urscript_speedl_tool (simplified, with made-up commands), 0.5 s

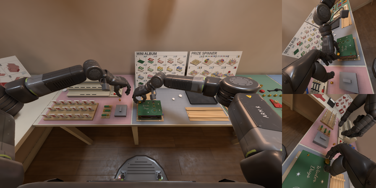R -8 523 393, 2 100 0, -98 2 18, 23, tips 15 28 125, 24 66 125, 6 66 125, -10 40 65, -21 39 57. L -107 429 379, 0 100 -1, -87 0 -50, 28, tips 15 -25 125, 24 -68 125, 6 -68 126, -10 -40 66, -21 -39 59. Base. Head 0 47. Camera 602, 0 75 66, 100 0 0

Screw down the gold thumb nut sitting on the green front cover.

right: speedl(in_tool([0.000, 0.000, -0.001, 0.00, -0.01, -1.76]), a=5)
right: rq_move(193)
right: set_thumb([0.000, 0.000, 0.000])
right: set_index([0.000, 0.000, 0.000])
right: set_middle([0.000, 0.000, 0.000])
right: set_ring([0.000, 0.000, 0.000])
right: set_little([-0.001, 0.001, 0.004])
left: speedl(in_tool([0.000, -0.001, 0.000, 0.00, 0.00, 0.00]), a=5)
left: rq_move(182)
left: set_thumb([0.000, 0.000, 0.000])
left: set_index([0.000, 0.000, 0.000])
left: set_middle([0.000, 0.000, 0.000])
left: set_ring([0.000, 0.000, 0.000])
left: set_little([0.000, 0.000, 0.000])
set_base([0.000, 0.000, 0.000])
set_head([0.00, 0.00])
